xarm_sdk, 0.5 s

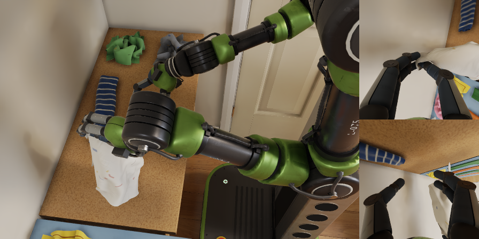R 434 -35 887, 47 60 -64, -79 62 0, 60, tips 0 -39 145, 12 37 147, -12 38 146. L 479 176 1101, 85 -30 -44, -47 -4 -88, 0, tips 0 5 147, 12 -6 147, -12 -6 148. Base. Camera 223 535 1697, 10 -56 -82, -99 -14 -3
right.set_servo_cartesian([434.3, -34.9, 887.4, 179.9, 50.0, -128.0])
right.set_gripper_position(402)
right.move_thumb(0.0, -39.1, 145.2)
right.move_index(11.5, 37.4, 146.8)
right.move_middle(-11.5, 38.1, 146.4)
left.set_servo_cartesian([478.6, 176.2, 1100.7, -116.6, -10.1, -104.6])
left.set_gripper_position(0)
left.move_thumb(0.0, 4.7, 146.5)
left.move_index(11.5, -6.2, 147.2)
left.move_middle(-11.5, -6.1, 147.9)
base.move(0.0, 0.0, 0.0)

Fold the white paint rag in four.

right.set_servo_cartesian([434.3, -34.9, 887.3, 179.9, 50.0, -128.0])
right.move_thumb(0.0, -39.0, 145.3)
right.move_index(11.5, 37.6, 146.9)
right.move_middle(-11.5, 37.7, 146.3)
left.set_servo_cartesian([478.6, 176.2, 1100.7, -116.5, -10.1, -104.6])
left.move_thumb(0.0, -19.3, 132.2)
left.move_index(11.5, 12.2, 137.9)
left.move_middle(-11.5, 14.5, 137.3)
base.move(-0.1, 0.0, 0.0)
